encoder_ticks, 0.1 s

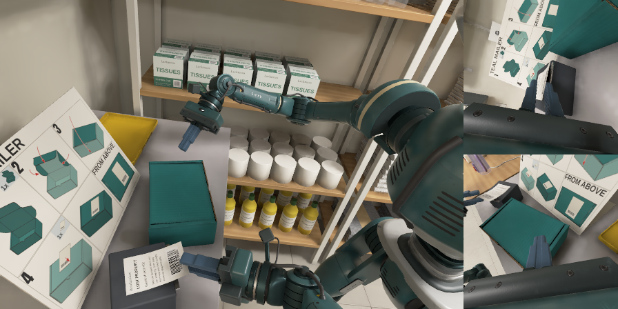R joints 30 58 -14 93 -86 67 -39, 546 -333 138, 53 59 -61, 75 -66 1, 0. L joints 88 27 -121 109 -20 -57 -143, 552 0 101, 87 -47 -18, -22 -4 -97, 15. Torso joints 415. Base. Camera 595 320 590, -22 -78 -58, -97 18 13
2390,2711,1887,3105,1070,2808,1601,0,3051,2353,667,3285,1815,1401,423,15,415,0,0,2048

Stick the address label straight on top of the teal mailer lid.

2390,2711,1887,3105,1070,2808,1601,0,3030,2345,663,3264,1788,1397,432,15,415,0,0,2048
